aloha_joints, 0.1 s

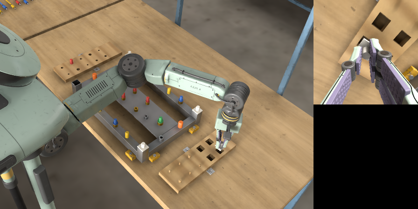R joints 7 110 94 68 -110 -94 -104, 682 -412 68, 0 0 -100, -49 87 0, 11. Torso joints 586. Base. Camera -139 -736 1146, 54 42 -73, 67 -74 6
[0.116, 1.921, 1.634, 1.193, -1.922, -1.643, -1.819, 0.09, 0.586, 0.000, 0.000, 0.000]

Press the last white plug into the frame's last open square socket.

[0.047, 1.968, 1.573, 1.252, -1.953, -1.692, -1.832, 0.00, 0.586, 0.000, 0.000, 0.000]
